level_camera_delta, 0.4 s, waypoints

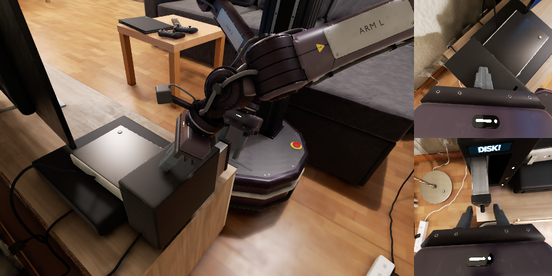R 87 443 485, -30 86 -40, -80 0 59, 48. L -63 348 331, -54 84 -3, -6 0 100, 0. Camera 531, 4 64 77, 100 -6 0

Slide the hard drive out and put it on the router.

R471490461 L500506500500500499501
